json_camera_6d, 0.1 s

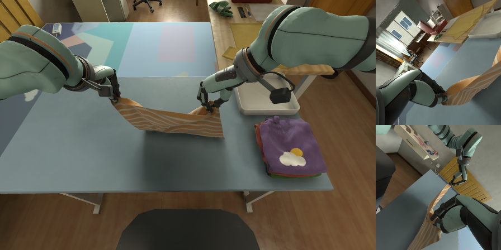R 59 -42 406, 0 55 83, -99 -14 9, 0, tips 9 38 102, 19 41 103, 3 48 106. L -191 -74 440, 0 55 84, -9 83 -55, 0, tips 14 -33 105, 18 -42 106, 4 -35 103. Base. Head 0 50. Camera 1371, 0 -55 -83
{"right": {"position": [0.059, -0.042, 0.406], "rotation": [-0.163, 0.823, -0.544, -0.987, -0.137, 0.088], "gripper": 0.000, "thumb": [0.009, 0.038, 0.102], "index": [0.019, 0.041, 0.103], "middle": [0.003, 0.048, 0.106]}, "left": {"position": [-0.191, -0.074, 0.440], "rotation": [0.995, 0.079, -0.052, -0.095, 0.833, -0.545], "gripper": 0.000, "thumb": [0.014, -0.033, 0.105], "index": [0.018, -0.042, 0.106], "middle": [0.004, -0.035, 0.103]}, "base": [0.000, 0.000, 0.000], "head": [0.001, 0.874]}

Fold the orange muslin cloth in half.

{"right": {"position": [0.057, -0.050, 0.387], "rotation": [-0.137, 0.826, -0.547, -0.991, -0.115, 0.074], "gripper": 0.000, "thumb": [0.016, 0.059, 0.091], "index": [0.016, 0.028, 0.097], "middle": [0.004, 0.037, 0.100]}, "left": {"position": [-0.194, -0.075, 0.416], "rotation": [0.998, 0.050, -0.033, -0.060, 0.835, -0.548], "gripper": 0.000, "thumb": [0.017, -0.062, 0.089], "index": [0.015, -0.020, 0.093], "middle": [0.004, -0.029, 0.100]}, "base": [0.000, 0.000, 0.000], "head": [0.003, 0.871]}
